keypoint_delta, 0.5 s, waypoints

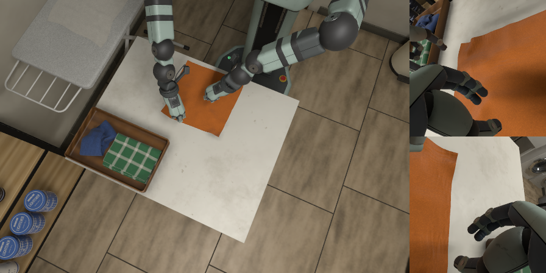R -110 990 370, -16 98 9, 42 15 -89, 31, tips 12 17 104, 20 61 105, 5 61 105, -8 34 56. L 37 988 437, 12 98 12, 96 -15 23, 31, tips 13 -18 104, 20 -61 106, 5 -61 105, -8 -34 55. Base. Camera 1065, -1 96 27, 100 1 0

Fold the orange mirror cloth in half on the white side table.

R526498500508510462561497497t500500500i500500500m500500500r500500500 L508497619474510447484497501t500501500i500500500m500500500r500500500 B500500500
